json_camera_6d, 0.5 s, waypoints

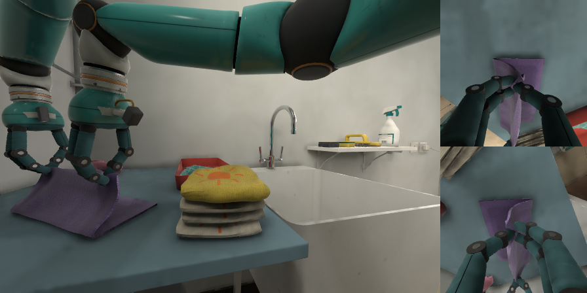R -212 51 270, -16 97 19, -37 12 -92, 0, tips 0 -6 145, 12 8 145, -12 7 148. L -409 48 345, 11 99 8, 37 -11 92, 0, tips 0 8 145, 12 -7 144, -12 -5 146. Base. Head -3 3. Camera 159, 0 -100 -5
{"right": {"position": [-0.212, 0.051, 0.270], "rotation": [0.913, 0.220, -0.343, -0.374, 0.123, -0.919], "gripper": 0.000, "thumb": [0.000, -0.006, 0.145], "index": [0.012, 0.008, 0.145], "middle": [-0.012, 0.007, 0.148]}, "left": {"position": [-0.409, 0.048, 0.345], "rotation": [-0.923, 0.071, 0.379, 0.370, -0.112, 0.922], "gripper": 0.000, "thumb": [0.000, 0.008, 0.145], "index": [0.012, -0.007, 0.144], "middle": [-0.012, -0.005, 0.146]}, "base": [0.000, 0.000, 0.000], "head": [-0.051, 0.050]}

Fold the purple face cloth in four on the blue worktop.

{"right": {"position": [-0.200, 0.074, 0.300], "rotation": [0.920, 0.172, -0.352, -0.370, 0.090, -0.924], "gripper": 0.000, "thumb": [0.000, 0.021, 0.126], "index": [0.012, -0.013, 0.134], "middle": [-0.012, -0.019, 0.133]}, "left": {"position": [-0.401, 0.071, 0.370], "rotation": [-0.924, 0.046, 0.380, 0.376, -0.073, 0.924], "gripper": 0.000, "thumb": [0.000, -0.021, 0.126], "index": [0.012, 0.012, 0.135], "middle": [-0.012, 0.016, 0.134]}, "base": [0.000, 0.000, 0.000], "head": [-0.049, 0.051]}
